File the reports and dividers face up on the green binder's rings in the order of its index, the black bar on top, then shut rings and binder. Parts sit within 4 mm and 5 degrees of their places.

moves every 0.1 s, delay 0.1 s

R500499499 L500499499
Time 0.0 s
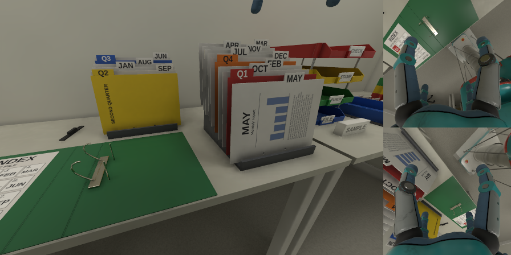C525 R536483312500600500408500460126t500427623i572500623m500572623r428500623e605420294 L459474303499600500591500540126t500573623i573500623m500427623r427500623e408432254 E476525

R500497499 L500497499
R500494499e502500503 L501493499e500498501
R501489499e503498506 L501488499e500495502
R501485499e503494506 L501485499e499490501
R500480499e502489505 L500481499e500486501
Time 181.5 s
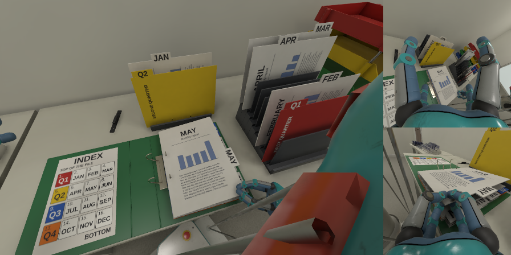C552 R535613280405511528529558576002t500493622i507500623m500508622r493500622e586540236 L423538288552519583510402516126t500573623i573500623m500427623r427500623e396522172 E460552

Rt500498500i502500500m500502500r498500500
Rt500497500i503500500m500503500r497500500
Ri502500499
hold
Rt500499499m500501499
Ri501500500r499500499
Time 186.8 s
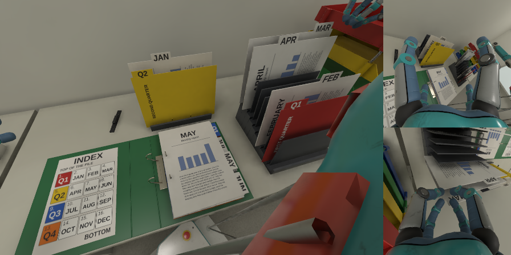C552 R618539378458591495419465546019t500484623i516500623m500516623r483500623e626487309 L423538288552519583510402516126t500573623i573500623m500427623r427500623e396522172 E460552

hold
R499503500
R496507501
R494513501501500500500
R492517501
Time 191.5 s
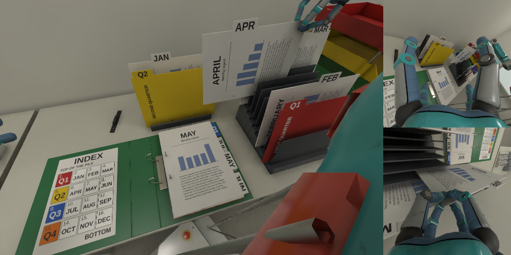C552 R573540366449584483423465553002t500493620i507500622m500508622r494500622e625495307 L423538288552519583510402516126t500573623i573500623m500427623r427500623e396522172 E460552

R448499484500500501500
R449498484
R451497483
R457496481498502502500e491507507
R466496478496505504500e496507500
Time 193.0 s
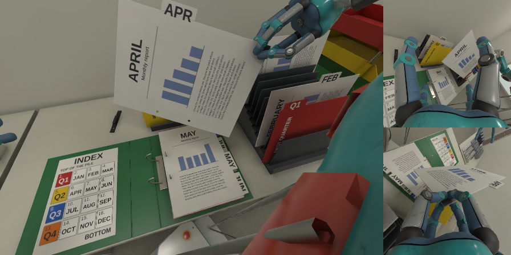C552 R533538320420558483464477590002t500493620i507500622m500508622r494500622e629511279 L423538288552519583510402516126t500573623i573500623m500427623r427500623e396522172 E460552

R497511464487511509500i462501455r538501457
R497513465487511509500t500521485i462501455r538501457
R496516466487511508500i462501455r538501457
R496519467487512508500i462501455r538501457
R496521470488512508500i461501454r538501457
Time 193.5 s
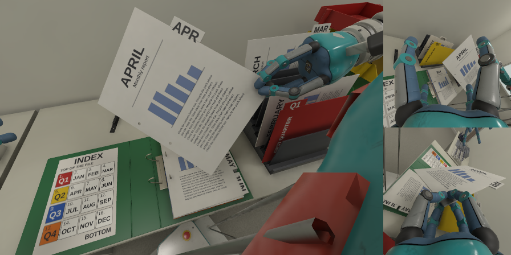C552 R531546301410542490487496599002t500493621i507500622m500508622r494500622e627516252 L423538288552519583510402516126t500573623i573500623m500427623r427500623e396522172 E460552

R496523472488512508500i461501454r538501457
R497526474488511509500i461501454r538501456
R497528476488511509500i462501454r538501456
R498530479488512508500i462501454r538502456
R499531481488512508500i462501454r538502456
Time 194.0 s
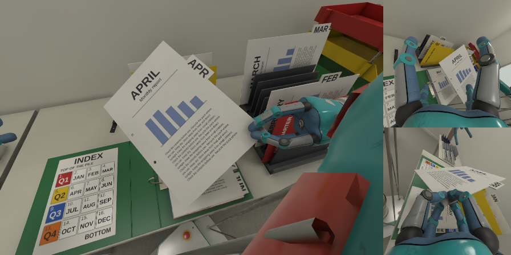C552 R529560288404527503508519598002t500492621i507500622m500508622r494500622e617518230 L423538288552519583510402516126t500573623i573500623m500427623r427500623e396522172 E460552

R501533483488511509500i462501454r538502456
R503535485488511509500i462501454r538502456
R505537488488511508500i462502454r538502456
R506539490487511508500t500520485i462502454r538502456
R508540493488511508500i462502454r538502456
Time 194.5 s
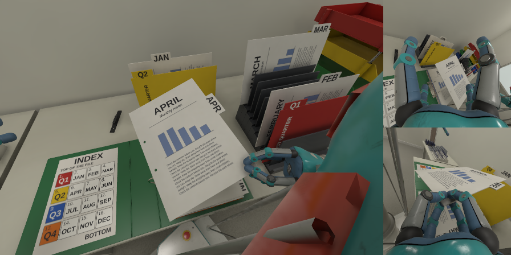C552 R531581281403515518523544587002t500492621i507500622m500508622r494500622e603523221 L423538288552519583511402516126t500573623i573500623m500427623r427500623e396522172 E460552

R510540495489510508500i462502454r538502456
R509536496491507506500i462502454m500465465r538502456
R506531497493505504500i461502454r538502456
R504522499i461502454r538502456
R502514500499501501500i461502453r538502456
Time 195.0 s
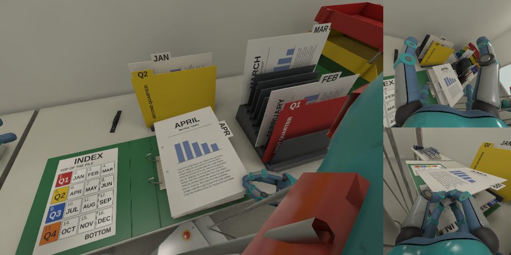C552 R535599279405510528529559576002t500492621i507500622m500508622r494500622e594532226 L423538288552519583511402516126t500573623i573500623m500427623r427500623e396522172 E460552

R501507500i461502453r538502456
R500502500i461502453r538502456
Ri461502453r538502456
Ri461502453r538502456
Ri461502453r538502456
Ri461502453r538502456
Rt500520486i461502453r538502456
R500500500502500501500i461502452r538502455
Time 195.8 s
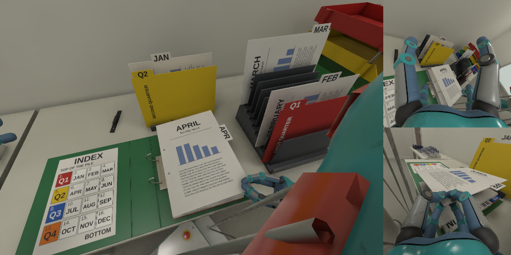C552 R535601280405510528529559575002t500492621i507500622m500508622r494500622e593533227 L423538288552519583510402516126t500573623i573500623m500427623r427500623e396522172 E460552

R499501500502501500500i461502452r538502455
R499502501502501500500i461502452r538502455
R499503500502501500500i461502452r538502455
R499504500502500500500i461502452r538502455
R499504501502500500500i461502452r538502455
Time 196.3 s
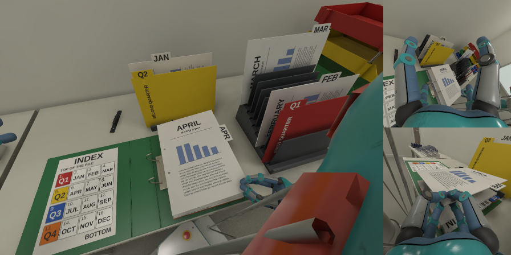C552 R534603280405510530530557576003t500492621i507500622m500508622r494500622e592534228 L423538288552519583510402516126t500573623i573500623m500427623r427500623e396522172 E460552

R500503501i461502452r538502455
R500501500i461502452r538502455
Ri461502452r538502455
Ri461502452r538502455
Ri461502452r538502455
Ri461502452r538502455
Ri461502451r538502454
R500499500i461502451r538502454
Ri461502451r538502454
R500500500500500501500i461502451m501465466r538502455
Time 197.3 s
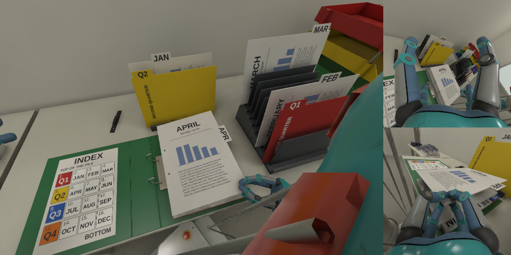C552 R534605280405510530530556577003t500492621i507500622m500508622r494500622e591535229 L423538288552519583510402516126t500573623i573500623m500427623r427500623e396522172 E460552

R501501500i461502451m501465466r538502455
R501502500i461502451m501465466r538502455
R500503500t500519487i461502451m501465466r538502455
R499504500i461502451m501465466r538502455
R499506500i461502451m501465466r538502455
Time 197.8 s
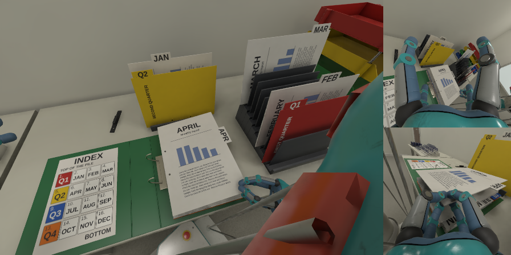C552 R534607280405510530530556577003t500492621i507500622m500508622r494500622e590536231 L423538288552519583510402516126t500573623i573500623m500427623r427500623e396522172 E460552

R500508499i461502450m501465466r538502454
R500509500i461502450m501465466r538502454
R500508500i461502450m501465466r538502454
R500507500i461502450m501465466r538502454
R500504500i461502450m501465466r538502454
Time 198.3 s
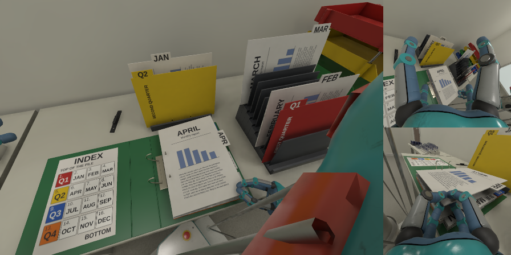C552 R534612280405510530530556577003t500492621i507500622m500508622r494500622e587539236 L423538288552519583510402516126t500573623i573500623m500427623r427500623e396522172 E460552

Ri461502450m501465466r538502454
Ri461502450m501465466r538502454
Ri461502450m501465466r538502454
R500499499500500500500t500515491i466502465m501471477r533502468
Rt500505498i485501491m500489494r514501492
Rt500499500i501500500m500501500r499500500
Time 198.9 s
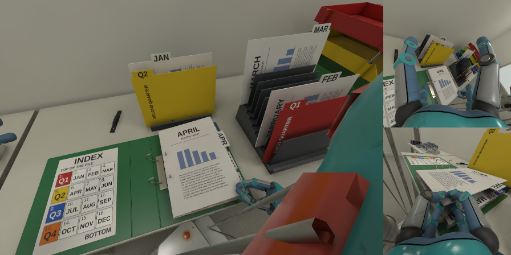C552 R534613280405511530531556577003t500492621i507500622m500508622r494500622e587539236 L423538288552519583510402516126t500573623i573500623m500427623r427500623e396522172 E460552

Rt500498500i502500500m500502500r498500500
Ri502500500
hold
hold
Rt500500499i500500499
Rm500500499
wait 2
R504499499
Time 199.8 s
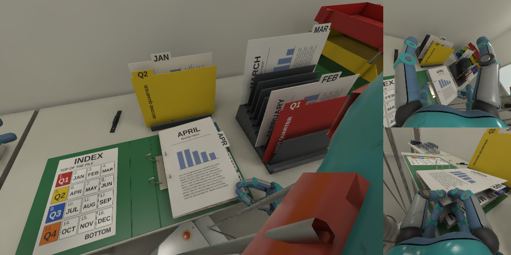C552 R534612280405510530530556577009t500489621i510500622m500511621r491500622e587539236 L423538288552519583510402516126t500573623i573500623m500427623r427500623e396522172 E460552

R508498497r501500499
R514498494m500499500
R518497491t500499500i501500500m500499500r500500499
R517492491501499498500m500499500r500500499
R511485492503498496500t500498500i502500500m500502500r499500499
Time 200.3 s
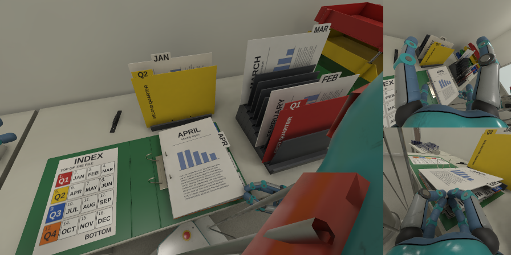C552 R541611277405511529531556577009t500488621i510500622m500511622r490500622e590537234 L423538288552519583510402516126t500573623i573500623m500427623r427500623e396522172 E460552

R500476496505495494500t500500501i503500500r498500499
R489468500506493492500t500498501i505500501m500504501r494500501
R481461505508492490500t500497501i505500501m500504501e520476476
R476457508510491489500t500497501r495500502
R475455512510489489500
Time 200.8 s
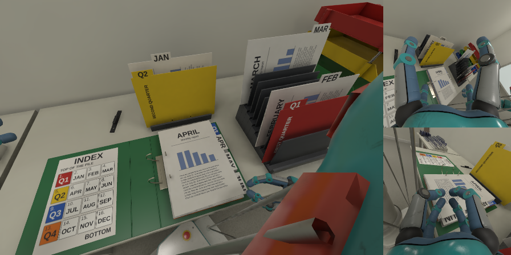C552 R534594277405524519528540587017t500485622i515500623m500515622r485500622e600526222 L423538288552519583510402516126t500573623i573500623m500427623r427500623e396522172 E460552

R476456515510489490500t500499501
R478458518510488491500
R479460521510487491500t500499500
R480462525509487492500e522504538
R481464528509487492500e515509544
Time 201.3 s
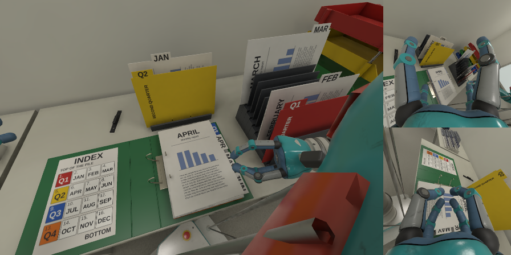C552 R523573287408539504512519597019t500484623i516500623m500516623r484500623e614522233 L423538288552519583511402516126t500573623i573500623m500427623r427500623e396522172 E460552

R482467532509487492500e509513552
R484469535509486492500e504515558
R485471538508486492500
R485473541508486492500
R487477543508486493500
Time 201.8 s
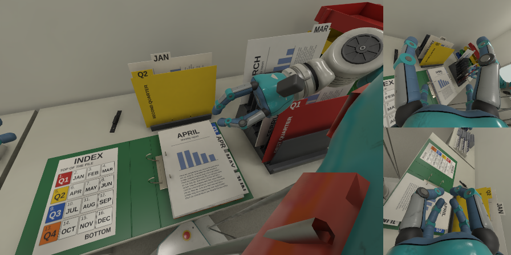C552 R514557306416553489488502599019t500483623i516500623m500516623r484500623e615529266 L423538288552519583510402516126t500573623i573500623m500427623r427500623e396522172 E460552

R488479545508486493500
R490482548508486492500
R491484549508486492500
R493487550508485493500
R496490551508485493500
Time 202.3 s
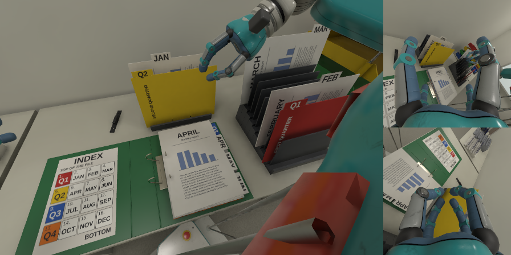C552 R509548332430567477461491592019t500483623i516500623m500516623r484500623e606524303 L423538288552519583510402516126t500573623i573500623m500427623r427500623e396522172 E460552

R499493550508486492500
R502497549509486492500
R506501548509486493500
R510504546509486493500
R516508543510486493500
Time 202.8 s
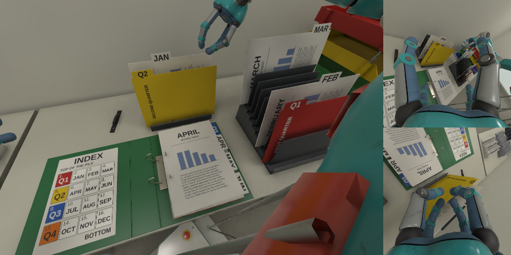C552 R511548357445579472439485578019t500483623i516500623m500516623r484500623e595515321 L423538288552519583510402516126t500573623i573500623m500427623r427500623e396522172 E460552

R521512540510486494500
R525517534510487495500
R526520528510489495500
R523520520509491496500
R518518512507493498500
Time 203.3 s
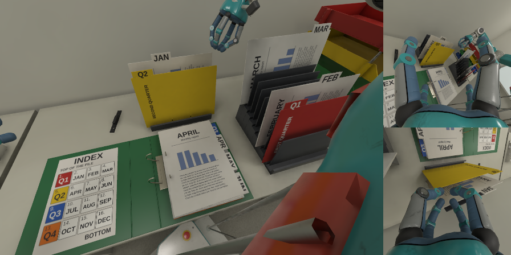C552 R525558377462589477420481557019t500483623i516500623m500516623r484500623e587508330 L423538288552519583510402516126t500573623i573500623m500427623r427500623e396522172 E460552

R510513506505496499500
R504508501
R501504499
R500501499
hold
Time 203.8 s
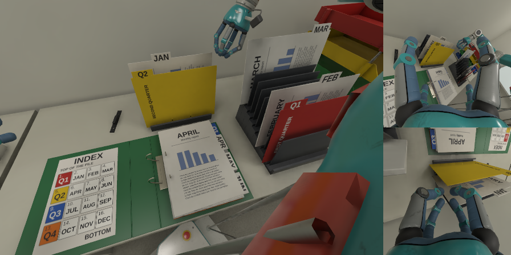C552 R528562379463591479418479553019t500483623i516500623m500516623r484500623e587509329 L423538288552519583510402516126t500573623i573500623m500427623r427500623e396522172 E460552

hold
R498502498
R495506496
R492510494
R489514492500499501500
R489516491499499501500
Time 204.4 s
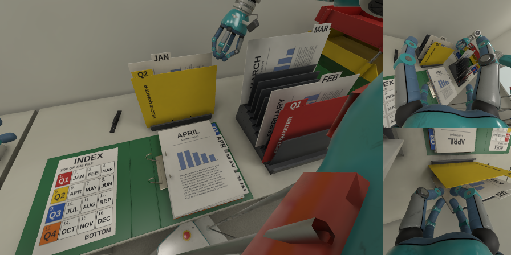C552 R525566377463591479418479553019t500483623i516500623m500516623r484500623e585512329 L423538288552519583510402516126t500573623i573500623m500427623r427500623e396522172 E460552

R491514492
R494512494
R498510496
R500507497
R500504498
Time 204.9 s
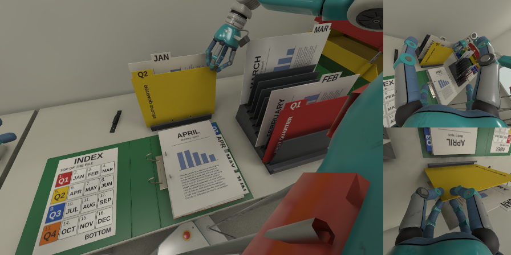C552 R522574374463590478418479553019t500483623i516500623m500516623r484500623e583515327 L423538288552519583510402516126t500573623i573500623m500427623r427500623e396522172 E460552

R500501498
hold
hold
Rt500503500i496500500m500497500r504500500
Rt500504500i495500500m500496500r505500500
Rt500504500r505500500
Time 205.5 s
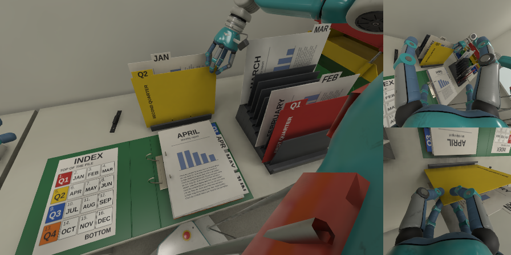C552 R521575374463590478418479553016t500485623i514500623m500514623r486500623e583515327 L423538288552519583510402516126t500573623i573500623m500427623r427500623e396522172 E460552

Rt500504500i495500500m500496500r506500500
Rt500504500i495500500m500496500r506500500
Rt500504500i495500500m500496500r506500500
Rt500504500i495500500m500495500r506500499
Rt500499500i499500499m500495500r501500499
Rt500506497i490500494m500491495r511500494
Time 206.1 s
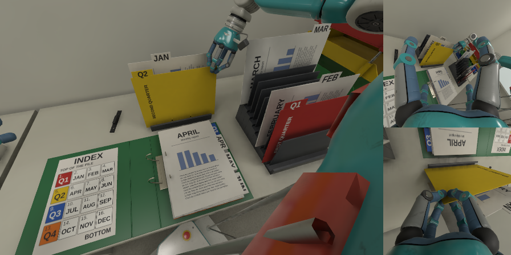C552 R521574374463590478418479553006t500490624i509500624m500510624r492500625e583515327 L423538288552519583510402516126t500573623i573500623m500427623r427500623e396522172 E460552

Rt500518488i473500480m500475481r528500479
Rt500528477i462500463m500464464r539500461
Rt500529475i461500458m500463460r540500456
Rt500527476m500464461
Rt500526477r539500457
Ri462500459
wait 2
R501496500
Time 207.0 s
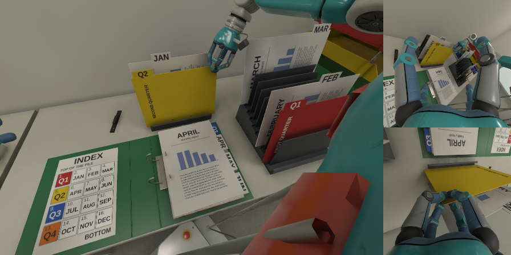C552 R521574374463590478418479553000t500494621i507500622m500507622r494500623e583515327 L423538288552519583510402516126t500573623i573500623m500427623r427500623e396522172 E460552

R501493500
R501488500500501501500
R501483499500502503500
R502476499501502506500
R502470500501501508500
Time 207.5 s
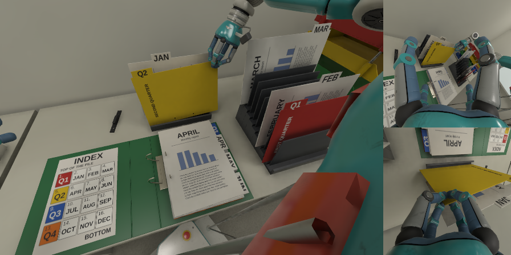C552 R521569374460589479419476554000t500494621i507500622m500507622r494500623e585514327 L423538288552519583510402516126t500573623i573500623m500427623r427500623e396522172 E460552

R502463499501501509500
R501458498502501508500
R500455495502501506500
R500456492502502504500t500525479r539500458
R497462486499505504500
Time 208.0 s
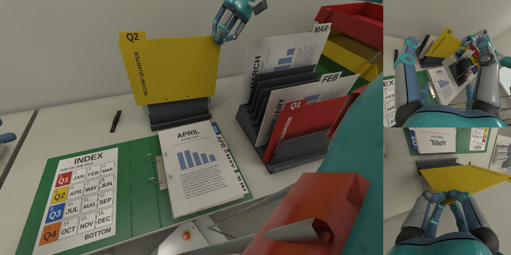C552 R521546372448584483425464555000t500494621i507500622m500507622r494500623e596509325 L423538288552519583510402516126t500573623i573500623m500427623r427500623e396522172 E460552

R494471479496507505500
R493481471493509507500
R493489466490510507500
R494494462488511508500
R496496460487512508500
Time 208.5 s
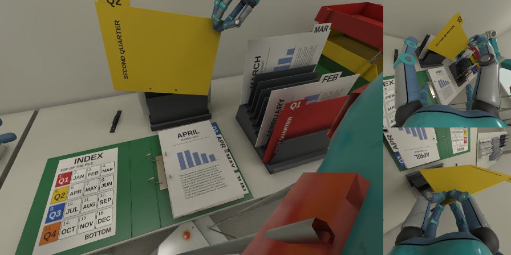C552 R517537356436575482440465572000t500494621i507500622m500507622r494500623e604512317 L423538288552519583510402516126t500573623i573500623m500427623r427500623e396522172 E460552

R499498458487511508500
R501501457488511507500
R503503457488511507500
R504505457488511508500
R504507457488511508500
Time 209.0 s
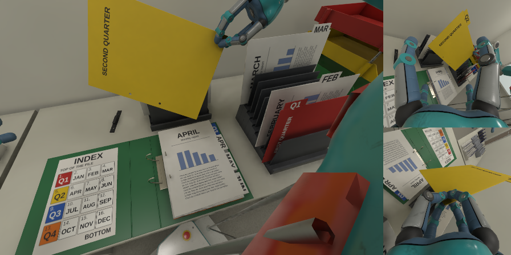C552 R517538335424562482459475588000t500494621i507500622m500507622r494500623e612518303 L423538288552519583510402516126t500573623i573500623m500427623r427500623e396522172 E460552

R505509456488512508500
R505511458488511507500i461500458m500463460
R506514459487511508500e506510440
R506516460487511508500e503508438
R506518461488511507500e501503438
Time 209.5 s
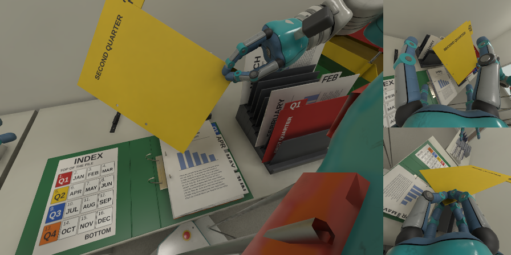C552 R519545310412545487484495599000t500494621i507500622m500507622r494500623e619525267 L423538288552519583510402516126t500573623i573500623m500427623r427500623e396522172 E460552

R505520464488511507500
R505522467488511507500
R506525469488511507500
R507527471488511507500
R507529474488511507500
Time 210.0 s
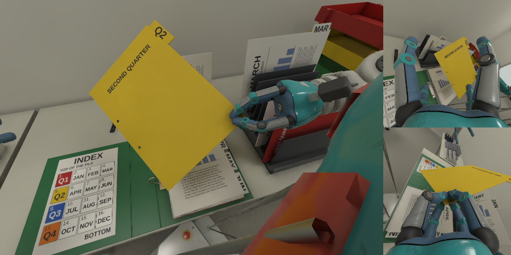C552 R522558293405532498504518598000t500494621i507500622m500507622r494500623e616523237 L423538288552519583511402516126t500573623i573500623m500427623r427500623e396522172 E460552

R508531476488512507500
R509533480488511508500
R511535483488511508500
R513537486488511507500
R514538488488511507500
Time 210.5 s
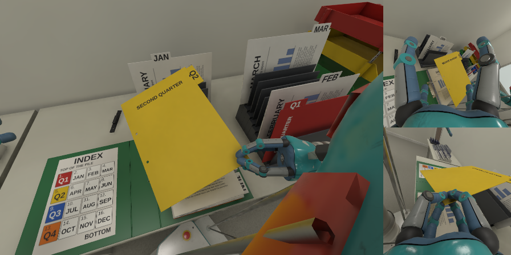C552 R527577283403520513520541589000t500494621i507500622m500507622r494500623e605523222 L423538288552519583510402516126t500573623i573500623m500427623r427500623e396522172 E460552

R515539490489510508500
R516539492490509507500
R514535495492507505500t500525480
R510529497494504504500
R506520499497502502500
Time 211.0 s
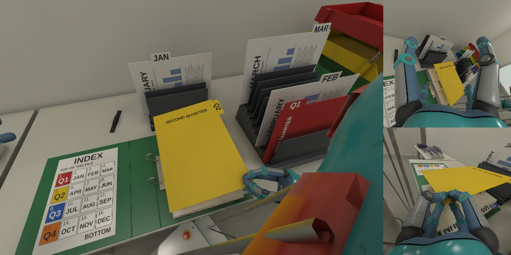C552 R534596279404512524527558577000t500493621i507500622m500507622r494500623e595530225 L423538288552519583511402516126t500573623i573500623m500427623r427500623e396522172 E460552

R503513500499501501500
R500506500
R500502499
hold
R500499500
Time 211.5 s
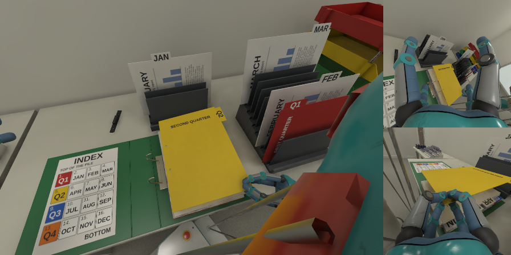C552 R535601279404512525527560576000t500493621i507500622m500507622r494500623e594532227 L423538288552519583511402516126t500573623i573500623m500427623r427500623e396522172 E460552

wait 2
R499500500
R499501500500499500500
R499503500
R499504500500499500500
R498505500500499500500
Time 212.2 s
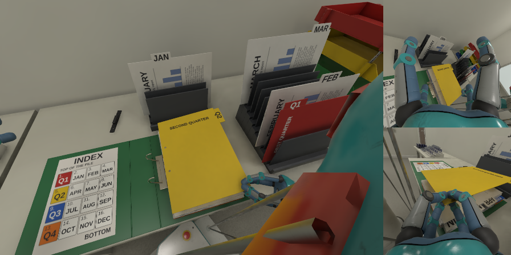C552 R535602279404512524526560576000t500493621i507500622m500507622r494500623e593533229 L423538288552519583510402516126t500573623i573500623m500427623r427500623e396522172 E460552

R498505500500499500500
R499503500
R500501500
Rt500525480m501463459
hold
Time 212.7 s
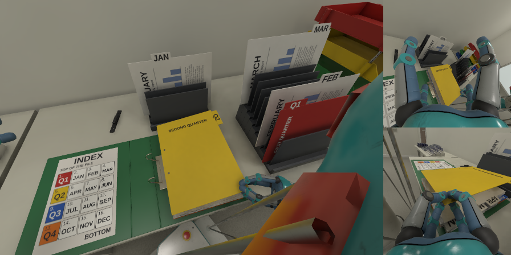C552 R534604280403513523526560576000t500493621i507500622m500507622r494500623e593535230 L423538288552519583510402516126t500573623i573500623m500427623r427500623e396522172 E460552

hold
R501499499
R501500499
R501501499
R501501500
R501502500
R500503500
